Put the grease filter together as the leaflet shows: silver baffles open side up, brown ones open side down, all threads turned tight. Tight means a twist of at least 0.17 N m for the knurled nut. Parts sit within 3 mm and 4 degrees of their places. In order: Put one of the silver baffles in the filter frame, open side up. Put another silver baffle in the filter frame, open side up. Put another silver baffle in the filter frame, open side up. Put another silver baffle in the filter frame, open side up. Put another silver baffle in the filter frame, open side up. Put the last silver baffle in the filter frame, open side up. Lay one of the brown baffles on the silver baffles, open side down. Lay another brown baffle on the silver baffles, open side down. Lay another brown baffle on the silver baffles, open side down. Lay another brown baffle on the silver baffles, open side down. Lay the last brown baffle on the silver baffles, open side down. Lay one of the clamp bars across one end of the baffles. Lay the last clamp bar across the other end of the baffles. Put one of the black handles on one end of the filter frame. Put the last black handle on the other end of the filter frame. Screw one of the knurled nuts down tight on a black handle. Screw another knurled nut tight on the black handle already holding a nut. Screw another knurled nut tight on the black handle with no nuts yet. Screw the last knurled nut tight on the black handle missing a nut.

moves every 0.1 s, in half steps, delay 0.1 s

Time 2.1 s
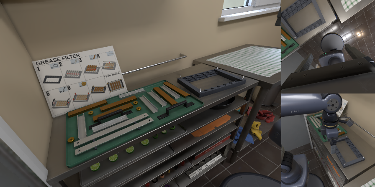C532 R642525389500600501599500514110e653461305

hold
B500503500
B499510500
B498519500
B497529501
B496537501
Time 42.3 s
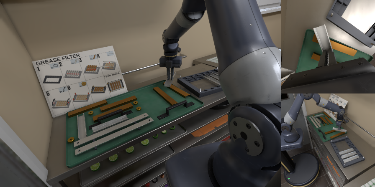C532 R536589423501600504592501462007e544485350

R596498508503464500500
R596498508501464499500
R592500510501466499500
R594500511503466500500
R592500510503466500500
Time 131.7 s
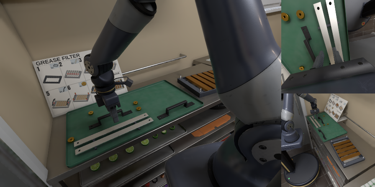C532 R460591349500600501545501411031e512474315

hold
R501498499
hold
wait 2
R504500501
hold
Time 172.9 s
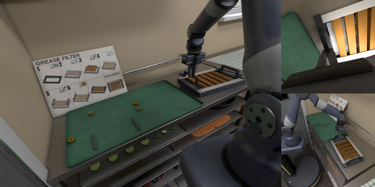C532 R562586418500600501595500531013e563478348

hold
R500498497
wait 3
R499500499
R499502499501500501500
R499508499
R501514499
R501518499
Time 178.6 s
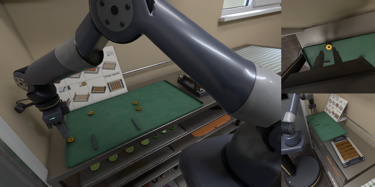C532 R416593336500600500451500587030e492500316

hold
hold
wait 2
R503498503
hold
hold
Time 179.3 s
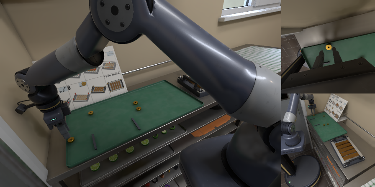C532 R417593337499600500451499587030e492500316

hold
R503512500
R503526500
R503534500
R503534500
R503530500
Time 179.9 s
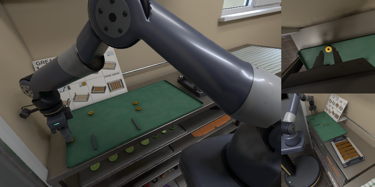C532 R417599337500600500451500587030e491502316

R503524500
hold
R501502499
R501498499499500501482
hold
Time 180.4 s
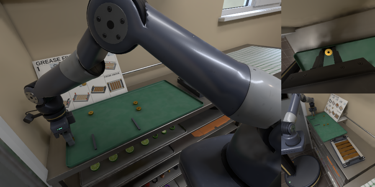C532 R417604337499600500451500587028e489504317

R503498500500500500500
hold
hold
hold
R503476500
R504450501
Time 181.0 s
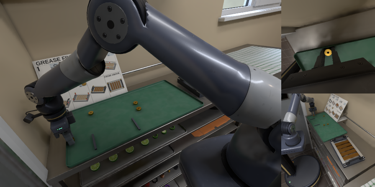C532 R417603337499600500451500587024e489504317

R510420504500498500500
R523404508
R544406517500494500500
R567420525500492500500
R585446532500490500500
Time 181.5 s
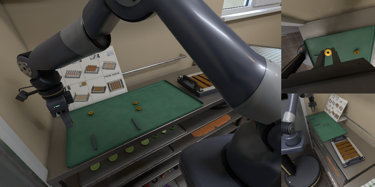C532 R424581340499600500448499585024e498492316

R596468538500488500500
R603484539500488497500
R603494539500488497500
R605498540500486500500
R605498540500486500500
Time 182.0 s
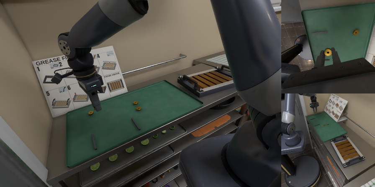C532 R451575351499600500439500579024e517477318

R603498539501488499500
R602500540501488499500
R603500542501488499500
R603498539500488500500
R603498539499486499500
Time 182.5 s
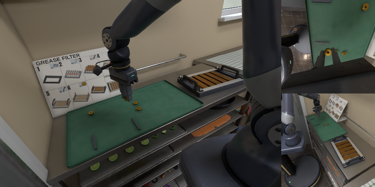C532 R479575362499600500429499571024e533469319

R602498540501486499500
R605498540501488499500
R603498539501488499500
R602498540501488499500
R602500540500488500500
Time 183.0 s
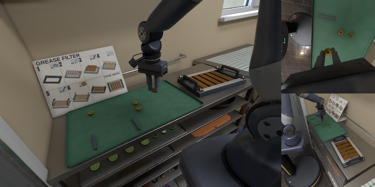C532 R507575373499600500421499561024e546465318

R605500540500486500500
R603498542501486499500
R599498540501488499500
R602500540501488499500
R599500540500488497500
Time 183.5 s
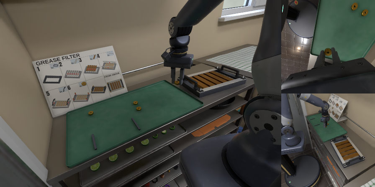C532 R538575386499600501413499550024e557465321

R598502539500488497500
R593510538500488500500
R589518537500490500500
R575536531501490499500
R562552528501492499500
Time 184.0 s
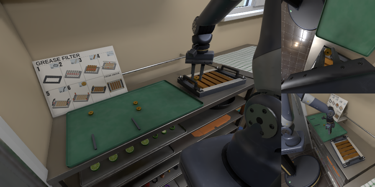C532 R561578395499600500409499541024e563466327

R539556517501496499500
R517548508
R507528501
R501508499
hold
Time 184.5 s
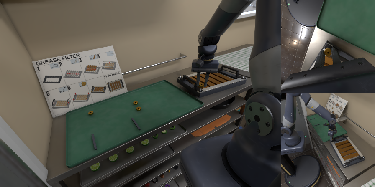C532 R569590398500600501408500539024e566471338

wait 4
R499500499
hold
hold
hold
R501508499500498500500
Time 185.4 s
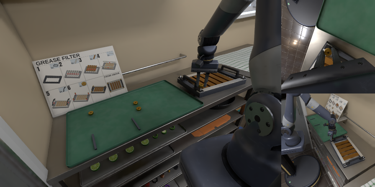C532 R568590398500600501408500539024e566471338

R501516499
R501520499
R501518499
R500510500
hold
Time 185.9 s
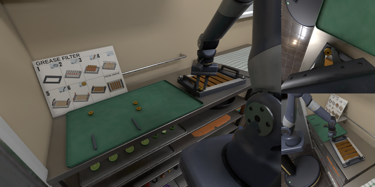C532 R568594398500600501407500538024e566473341

R500504500
hold
R500504500500508500500
R500504500500546500500
R500504500500588500500
R500504500500606500500
R500504500500610500500
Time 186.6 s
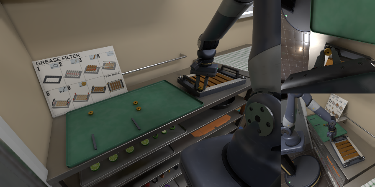C532 R568594398500600500426500567024e566473341

R500504500500612500500
R500504500500610500500
R500504500500612500500
R500504500500614500500
R500504500500612500500
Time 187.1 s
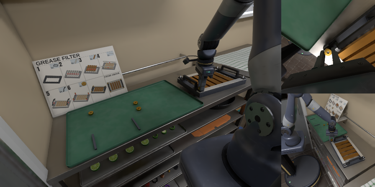C532 R568594398500600501520500598024e566473341

R500504500500608500500
R500504500500610500500
R500504500500612500500
R500504500500614500500
R500504500500612500500
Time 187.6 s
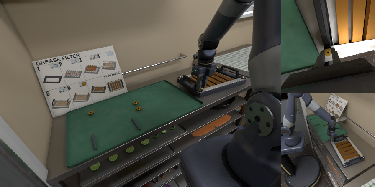C532 R568594398500600501595500532024e566473341

R500504500500610500500
R500504500500610500500
R500504500500610500500
R500504500500612500500
R500504500500612500500
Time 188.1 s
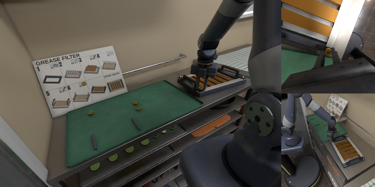C532 R568595398500600501567501426024e566473341

R500504500500610500500
R500504500500612500500
R500504500500612500500
R500504500500612500500
R500504500500612500500
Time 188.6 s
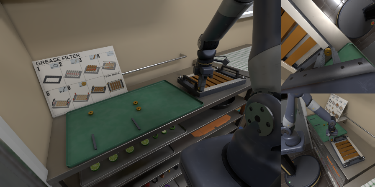C532 R568595398500600501480501402024e566473341

R501504499500610500500
R501504499500602500510
R501504499500564500505
R500502500500524500500
hold
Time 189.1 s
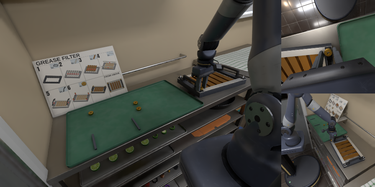C532 R568595398500600501411500455033e566473341

R500500500500492500500
R501500499500454500500
R501498499500412500500
R501498499500394500500
R500498500500392500500
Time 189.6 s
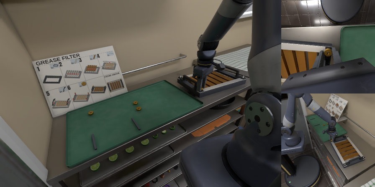C532 R568595398500600501430501428029e566473341

R500500500500392500500
R500500497500390500500
R500498497499390501500
R501498499499388501500
R501500499500392500500
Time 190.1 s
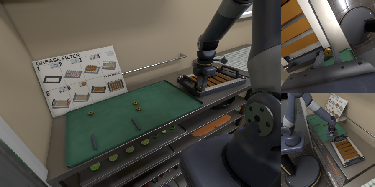C532 R568595398500600500527500404029e566473341

R501500499500392500500
R500498500500390500500
R500498500501392501500
R501498499500392500500
R501498499500392500500
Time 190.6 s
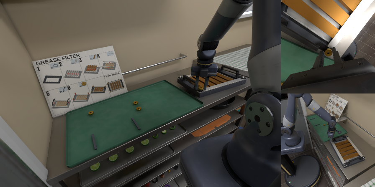C532 R568595398500600501597500475029e566473341

R500500500500392500500
R501500499500392500500
R501498499500390500500
R501498499500392500500
R501500499500390500500
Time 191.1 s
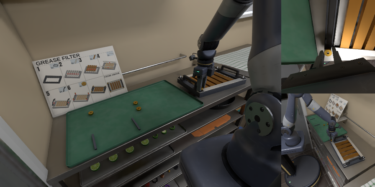C532 R568595398500600501570500571029e566473341

R500500497500388500500
R499498499500388500500
R500498500500390500500
R501498499500392500500
R501500499500388500500
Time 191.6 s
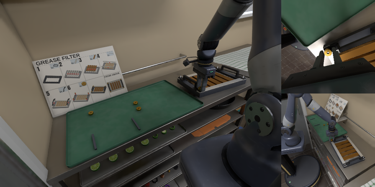C532 R568595398500600500474500597029e566473341

R501500499500390500500
R500498500501398501500
R500498500501436501500
R501500499500478500500
hold
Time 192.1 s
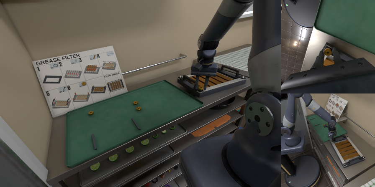C532 R568595398500600501408499538029e566473341

R501498499500502500483
R501498499500502500500
hold
hold
hold
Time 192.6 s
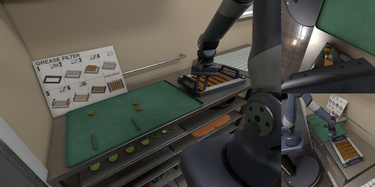C532 R568595398500600501408500538024e566473341

hold
R500500500500546500500
R500500500500592500500
R500500500500608500500
R500500500500610500500
R500500500500612500500
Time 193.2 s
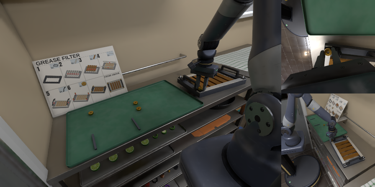C532 R568595398500600500441500580024e566473341

R500500500500608500500
R500500500500608500500
R500500500500612500500
R500500500500612500500
R500500500500610500500
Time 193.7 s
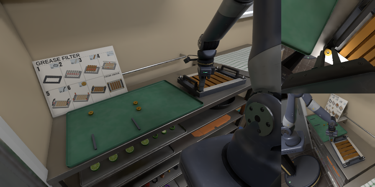C532 R568595398500600501551499586024e566473341

R500500500500608500500
R500500500500610500500
R500500500500608500500
R500500500500608500500
R500500500500612500500
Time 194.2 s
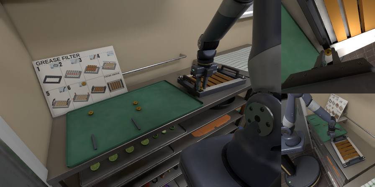C532 R568595398500600501599500511024e566473341

R500500500500612500500
R500500500500608500500
R500500500500610500500
R500500500500610500500
R500500500500610500500
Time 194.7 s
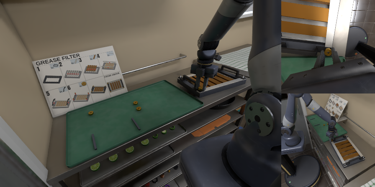C532 R568595398500600501558501419024e566473341

R500500500500610500500
R501500499500610500500
R501500499500608500500
R501500499500610500500
R501500499500610500500
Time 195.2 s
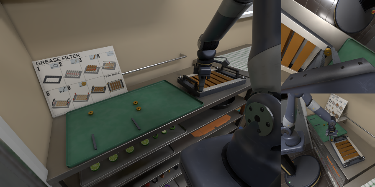C532 R568595398500600501460501409024e566473341

R501500499500602500510
R501500499500564500505
R501500499500522500500
hold
R500498500500492500500
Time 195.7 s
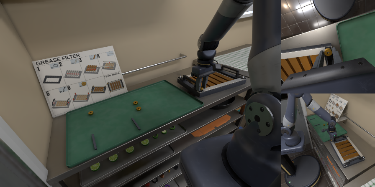C532 R568595398500600501410500457029e566473341

R500498500500454500500
R501500499500412500500
R501500499500392500500
R500498497500390500500
R499498499500392500500
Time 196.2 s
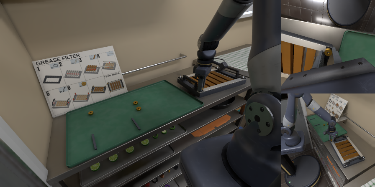C532 R568595398500600501447501415029e566473341

R500500500500390500500
R501500499500390500500
R501498499499392501500
R501498499499388501500
R501500499500392500500
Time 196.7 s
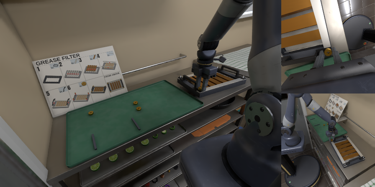C532 R568595398500600500555500416029e566473341

R501500499501390501500
R500498500500390500500
R500498500500390500500
R500500500500388500500
R501500499500392500500
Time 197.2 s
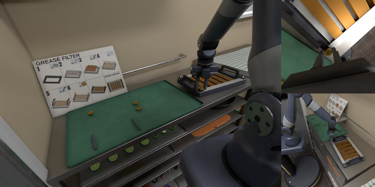C532 R568595398500600501600500496029e566473341

R500500497500390500500
R500498497500390500500
R501498499500390500500
R501500499500392500500
R500500500500390500500
